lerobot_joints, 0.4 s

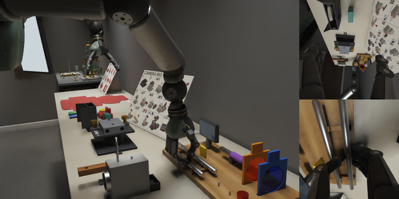R joints 87 34 -122 83 -51 -4 -40, 583 -248 24, 12 0 -99, -99 1 -12, 11, tips 0 -17 145, 23 11 147, 0 12 147, -23 12 147. L joints -37 107 31 109 -63 35 -54, 452 354 278, -1 -48 -88, 100 0 -1, 126, tips 0 76 145, 23 -74 147, 0 -74 147, -23 -74 147. Torso joints 878. Base. Camera 207 -990 406, 33 92 -21, 94 -35 -5
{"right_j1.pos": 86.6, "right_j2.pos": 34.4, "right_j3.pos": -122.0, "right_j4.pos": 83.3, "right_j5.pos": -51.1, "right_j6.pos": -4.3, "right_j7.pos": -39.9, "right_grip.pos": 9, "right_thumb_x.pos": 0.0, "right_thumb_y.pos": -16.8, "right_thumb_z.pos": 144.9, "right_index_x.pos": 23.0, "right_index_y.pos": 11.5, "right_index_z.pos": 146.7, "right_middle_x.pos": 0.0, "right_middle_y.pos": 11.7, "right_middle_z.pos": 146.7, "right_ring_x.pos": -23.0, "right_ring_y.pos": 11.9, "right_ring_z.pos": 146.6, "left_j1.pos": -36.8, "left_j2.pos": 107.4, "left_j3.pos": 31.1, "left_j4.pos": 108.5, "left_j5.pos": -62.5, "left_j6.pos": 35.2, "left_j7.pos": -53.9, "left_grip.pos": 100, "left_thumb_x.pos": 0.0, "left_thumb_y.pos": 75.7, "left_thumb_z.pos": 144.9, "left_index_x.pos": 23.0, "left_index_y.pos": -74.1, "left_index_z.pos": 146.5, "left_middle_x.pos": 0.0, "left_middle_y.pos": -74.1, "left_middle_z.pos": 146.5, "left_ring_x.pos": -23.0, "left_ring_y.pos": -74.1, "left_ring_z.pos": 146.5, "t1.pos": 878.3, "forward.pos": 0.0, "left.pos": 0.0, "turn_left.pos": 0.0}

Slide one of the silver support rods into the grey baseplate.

{"right_j1.pos": 86.8, "right_j2.pos": 34.5, "right_j3.pos": -121.9, "right_j4.pos": 83.4, "right_j5.pos": -51.3, "right_j6.pos": -4.4, "right_j7.pos": -39.8, "right_grip.pos": 0, "right_thumb_x.pos": 0.0, "right_thumb_y.pos": 7.7, "right_thumb_z.pos": 132.2, "right_index_x.pos": 23.0, "right_index_y.pos": -3.5, "right_index_z.pos": 140.8, "right_middle_x.pos": 0.0, "right_middle_y.pos": -3.0, "right_middle_z.pos": 140.9, "right_ring_x.pos": -23.0, "right_ring_y.pos": -3.5, "right_ring_z.pos": 140.7, "left_j1.pos": -36.8, "left_j2.pos": 107.4, "left_j3.pos": 31.1, "left_j4.pos": 108.5, "left_j5.pos": -62.5, "left_j6.pos": 35.2, "left_j7.pos": -53.9, "left_grip.pos": 100, "left_thumb_x.pos": 0.0, "left_thumb_y.pos": 75.7, "left_thumb_z.pos": 144.9, "left_index_x.pos": 23.0, "left_index_y.pos": -74.1, "left_index_z.pos": 146.5, "left_middle_x.pos": 0.0, "left_middle_y.pos": -74.1, "left_middle_z.pos": 146.5, "left_ring_x.pos": -23.0, "left_ring_y.pos": -74.1, "left_ring_z.pos": 146.5, "t1.pos": 878.4, "forward.pos": 0.0, "left.pos": -0.1, "turn_left.pos": 0.0}
